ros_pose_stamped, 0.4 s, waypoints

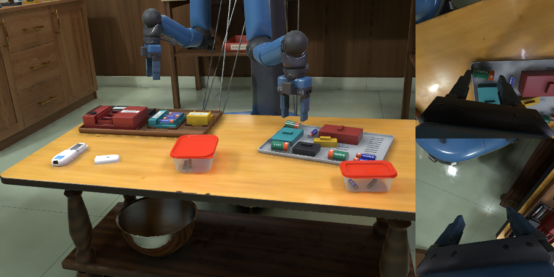R 389 -78 106, 11 5 -99, 12 99 6, 94. L 171 551 52, 0 0 -100, -33 95 0, 58. Base. Camera 1022 1619 505, -42 -83 -36, -88 47 -6
right_pose: {position: {x: 0.3894, y: -0.0781, z: 0.1064}, orientation: {x: 0.064, y: 0.996, z: 0.027, w: 0.053}}
right_gripper: {position: 0.0940}
left_pose: {position: {x: 0.1706, y: 0.5511, z: 0.0517}, orientation: {x: -0.165, y: 0.986, z: 0.001, w: 0.001}}
left_gripper: {position: 0.0584}
base: {forward: 0.0000, left: 0.0000, turn_left: 0.000}

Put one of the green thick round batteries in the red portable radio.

right_pose: {position: {x: 0.3901, y: -0.0773, z: 0.1062}, orientation: {x: 0.063, y: 0.996, z: 0.026, w: 0.052}}
left_pose: {position: {x: 0.1724, y: 0.5502, z: 0.0337}, orientation: {x: -0.164, y: 0.987, z: 0.000, w: -0.004}}
base: {forward: 0.0000, left: 0.0001, turn_left: 0.000}
